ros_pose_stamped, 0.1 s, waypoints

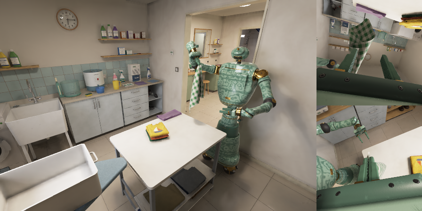R 539 -145 1450, 12 66 -74, 98 -18 0, 2. L 547 158 1074, 15 -97 -17, 99 15 -1, 58. Base. Camera 1722 728 1637, -57 -72 -40, -78 62 -2
right_pose: {position: {x: 0.5393, y: -0.1446, z: 1.4501}, orientation: {x: -0.718, y: -0.598, z: -0.274, w: 0.229}}
right_gripper: {position: 0.0018}
left_pose: {position: {x: 0.5475, y: 0.1580, z: 1.0738}, orientation: {x: 0.497, y: 0.583, z: -0.420, w: 0.487}}
left_gripper: {position: 0.0585}
base: {forward: 0.0000, left: 0.0000, turn_left: 0.000}

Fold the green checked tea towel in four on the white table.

right_pose: {position: {x: 0.5298, y: -0.1243, z: 1.4501}, orientation: {x: -0.718, y: -0.597, z: -0.274, w: 0.229}}
right_gripper: {position: 0.0000}
left_pose: {position: {x: 0.5373, y: 0.1533, z: 1.0838}, orientation: {x: 0.518, y: 0.571, z: -0.432, w: 0.469}}
base: {forward: 0.0000, left: 0.0006, turn_left: 0.000}
